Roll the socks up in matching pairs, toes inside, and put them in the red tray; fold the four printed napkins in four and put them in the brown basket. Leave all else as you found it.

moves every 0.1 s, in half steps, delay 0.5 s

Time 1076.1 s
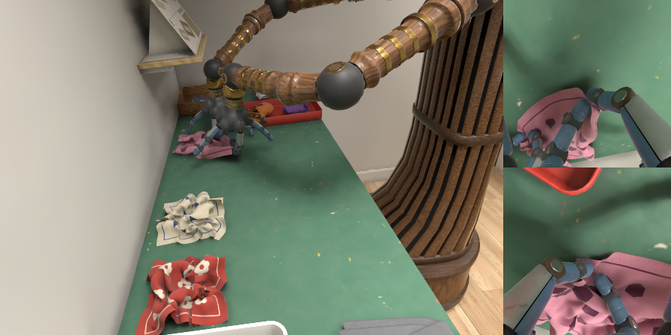C531 R448655580493600503483501401011t500498674i640500661m500528677r360500661e523541643 L468646526488599509535513407000t500512680i646500657m500495672r354500657e544565441

hold
Rm500512504
Rm500510504
Rm500507504
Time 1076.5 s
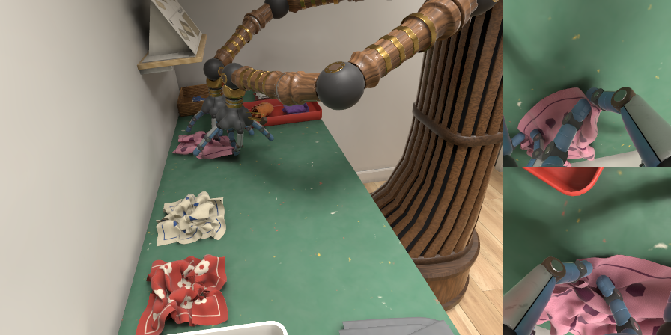C531 R448655580493600502483501401019t500497675i640500661m500535678r360500661e523541643 L468646526488599509535513407000t500512680i646500657m500495672r354500657e544565441

Rm500506504
Rm500505503
hold
hold
Rm501507503
Rm501508503
Rm501509503
Rm501510503
hold
Rm501511503
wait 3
Rm500510504
Rm500509504
Rm500508504
Rm500507504
Rm500507503
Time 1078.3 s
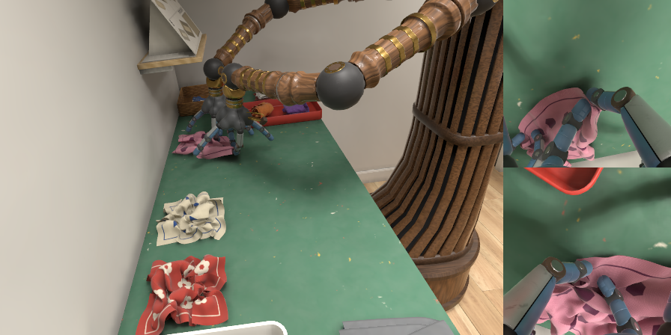C531 R448655580493600502483501401018t500497675i640500661m500534679r360500661e523541643 L468646526488599509535513407000t500512680i646500657m500495672r354500657e544565441

hold
hold
Rm500508503
Rm500509503
Rm500510502
hold
Rm500510502
Rm500510503
Rm500509504
Rm501506504
Rm501504503
Rm501503503
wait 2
Rm501506503
Rm501508503
R506502504498498500500m501509503
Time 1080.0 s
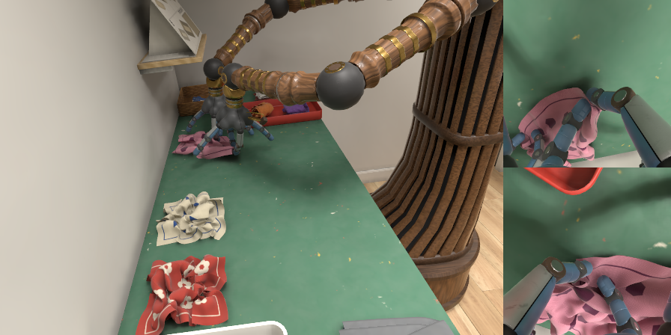C531 R448655580493600502483501401018t500497675i640500661m500534679r360500661e523541643 L468646526488599509535513407000t500512680i646500657m500495672r354500657e544565441

R511494511488498503500m501510502
R515486519478498507500m502510502
R515478523472498508500m501502500e531506578
R513478521476498505500m499495498
Rm499493498
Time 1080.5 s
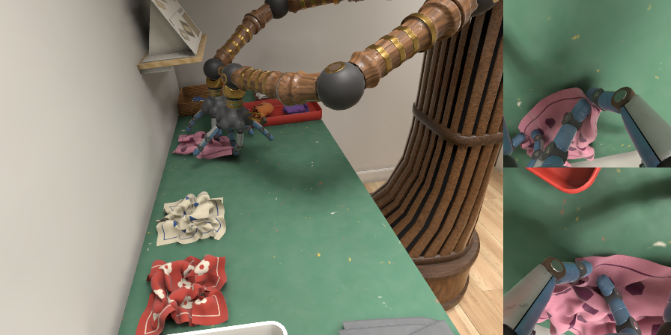C531 R448655580493600502483500401017t500497675i640500661m500534679r360500661e524541644 L468646526488599509535513407000t500512680i646500657m500495672r354500657e544565441

R504496500496500500500m499494498
hold
hold
Rm500499500
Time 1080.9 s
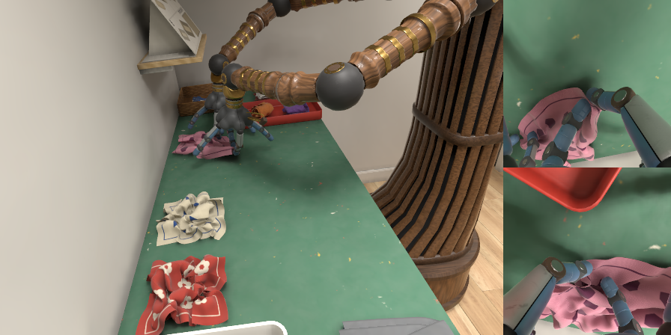C531 R450652583488598486485484402026t500497675i640500661m501542681r360500661e530540660 L468646526488599509535513407000t500512680i646500657m500495672r354500657e544565441

hold
Rt500489504m500502500
Rt500490500
Rt500490500
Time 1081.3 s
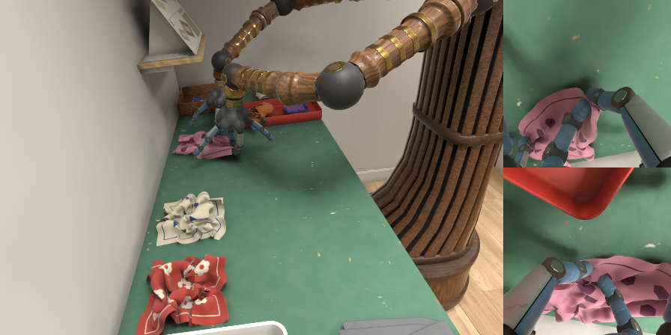C531 R451651583488598482485481403019t500497675i640500661m500536679r360500661e531541661 L468646526488599509535513407000t500512680i646500657m500495672r354500657e544565441

Rt500490499
Rt500485502
Rt500486503
hold
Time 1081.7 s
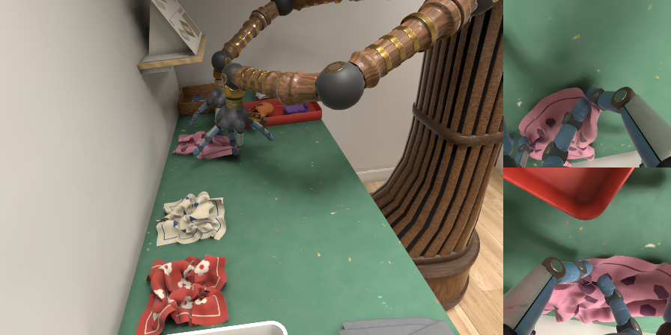C531 R451651584488598482485481403025t500491677i640500661m500536679r360500661e531541661 L468646526488599509535513407000t500512680i646500657m500495672r354500657e544565441

hold
hold
hold
hold
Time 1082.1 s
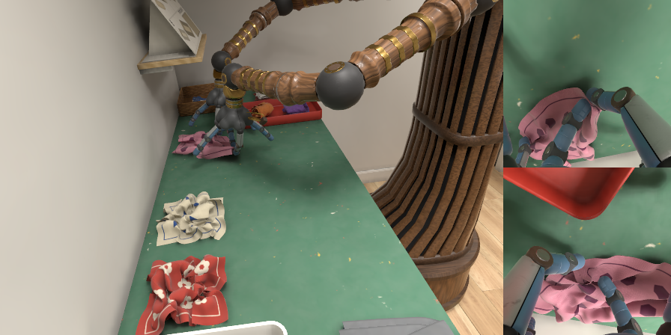C531 R451651584488598482485481403042t500476677i640500661m500537679r360500661e531541661 L468646526488599509535513407000t500512680i646500657m500495672r354500657e544565441

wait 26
R502498500
hold
hold
hold
hold
hold
hold
hold
hold
hold
hold
hold
hold
hold
hold
hold
hold
hold
hold
hold
hold
hold
hold
hold
hold
hold
R499500486508492500500
R494500474516486499500
R494502468520484497500
R494502470522484497500
R496502470522484497500
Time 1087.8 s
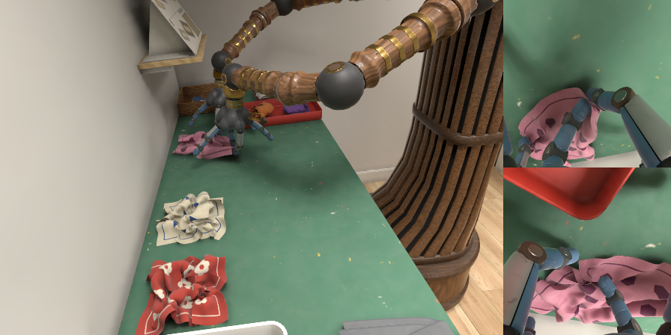C531 R451651584488598482485481403047t500471679i640500661m500537679r360500661e531541661 L468646526488599509535513407000t500512680i646500657m500495672r354500657e544565441

R496500472518484499500
R499506482512490499500
R502510496
R502514502
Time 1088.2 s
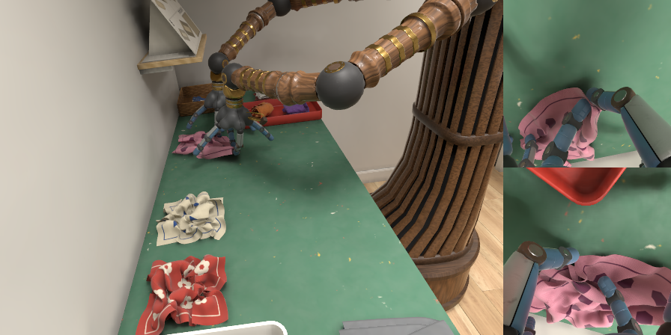C531 R449652579491599492495492400047t500470679i640500661m500537679r360500661e525540649 L468646526488599509535513407000t500512680i646500657m500495672r354500657e544565441

R502512502e497510486
R502506500
Rm500501501
Rm499502502
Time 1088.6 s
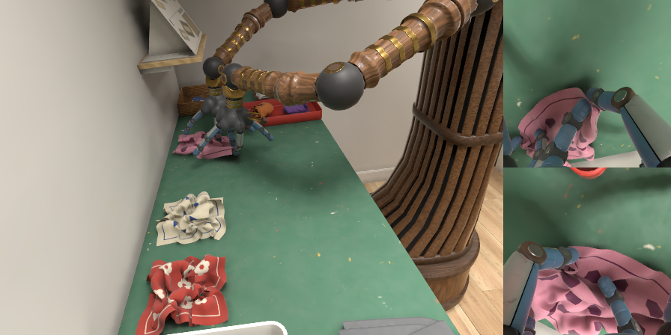C531 R448653575493600503504503400047t500470679i640500661m500537679r360500661e522540640 L468646526488599509535513407000t500512680i646500657m500495672r354500657e544565441

Rm499502503
hold
Rm498504503
Rm498505503
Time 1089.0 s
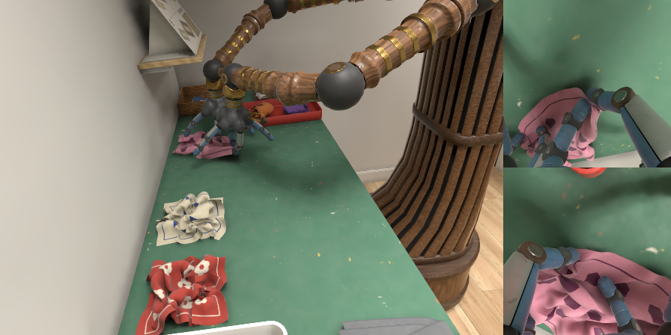C531 R448655575493600503504503400047t500470679i640500661m500536678r360500661e522541639 L468646526488599509535513407000t500512680i646500657m500495672r354500657e544565441

Rm498507502
Rm497508502
Rt500503500m497509501
Rt500510501m497509501
Rt500510501
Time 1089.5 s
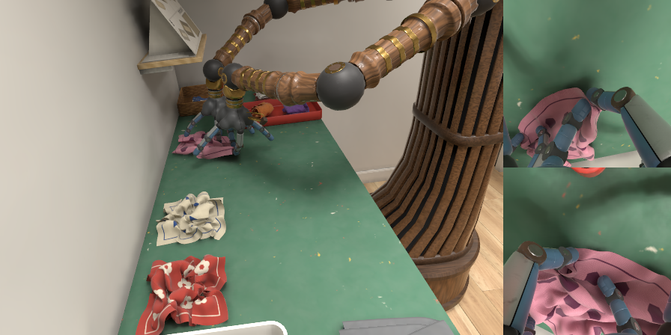C531 R448655575493600502504502400046t500470679i640500661m500536679r360500661e522540639 L468646526488599509535513407000t500512680i646500657m500495672r354500657e544565441

Rt500510501
R504506496t500511500m497504503
Rt500511499m499499502
Rt500513497m500493501
Rt500516494m501492501
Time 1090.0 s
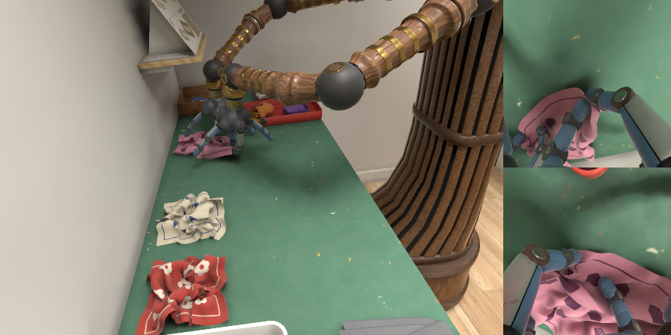C531 R448655576493600503504503400044t500477680i640500661m500540678r360500661e522540640 L468646526488599509535513407000t500512680i646500657m500495672r354500657e544565441

Rt500512493m502493500
Rt500499498m503496500
Rt500491503m504500500
Rt500490504m504503499
